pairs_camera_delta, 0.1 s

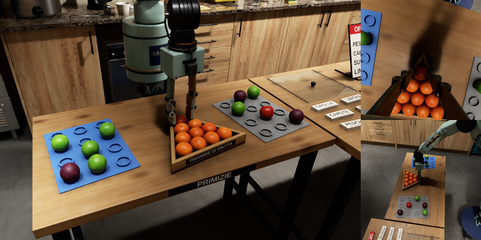R 2 -21 1009, -2 85 53, 84 -28 47, 59. Base. Camera 591, 2 -85 -53

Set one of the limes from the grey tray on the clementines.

position x=+11 y=-30 z=-12 rotation rx=-0.1 ry=+0.0 rz=+0.0 grip=+8 | base forward=+0 left=+0 turn_left=+0.0
